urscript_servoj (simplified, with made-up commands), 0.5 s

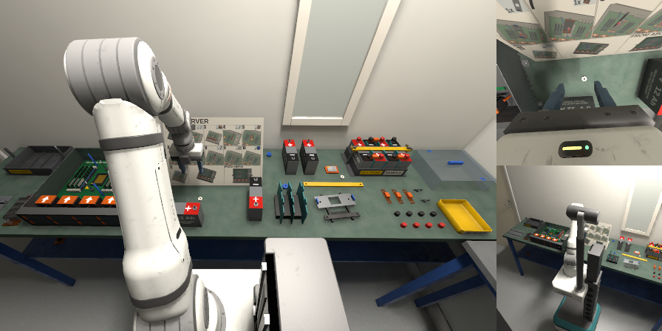R joints 80 26 111 0 43 10, 143 -480 144, 0 0 -100, -100 0 0, 58. Torso joints 555. Base. Head -90 46. Camera -77 69 737, 0 -70 -72, -100 0 0
servoj([1.3985, 0.4614, 1.9431, 0.0011, 0.7419, 0.1764])
rq_move(122)
set_torso([0.555])
set_base([0.000, 0.000, 0.0000])
set_head([-1.5695, 0.7999])

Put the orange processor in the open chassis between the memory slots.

servoj([1.3975, 0.4613, 1.9432, 0.0004, 0.7418, 0.1779])
set_base([-0.110, 0.000, -0.0056])
set_head([-1.5684, 0.7999])
